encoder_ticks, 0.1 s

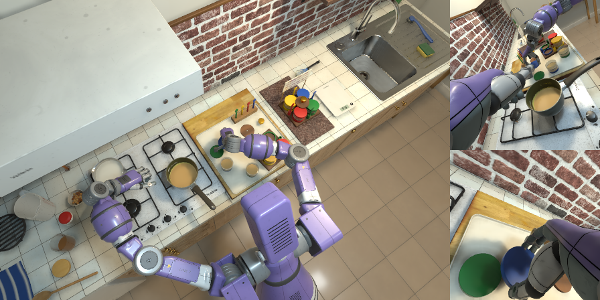R joints 108 30 -81 86 48 -84 75, 639 -124 98, 1 1 -100, 94 -33 1, 67, tips 15 7 125, 24 88 125, 5 89 125, -10 43 56. L joints 148 47 -119 46 -30 92 109, 558 333 301, 0 -10 -100, -31 95 -9, 0, tips 65 -95 80, 23 -80 105, 5 -84 111, -13 -79 106. Torso joints 441. Base. Camera 114 193 1411, 34 -20 -92, -51 -86 1
3276,2388,1128,3025,2589,1088,2898,67,15,7,125,24,88,125,5,89,125,-10,43,56,3733,2584,690,2571,1705,3090,3291,0,65,-95,80,23,-80,105,5,-84,111,-13,-79,106,441,0,0,2048

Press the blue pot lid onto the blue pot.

3292,2408,1138,3152,2609,1009,2953,51,18,51,115,22,64,123,6,67,121,-10,43,56,3734,2584,689,2572,1705,3090,3291,0,65,-95,80,23,-81,105,5,-85,111,-14,-78,106,440,0,0,2048
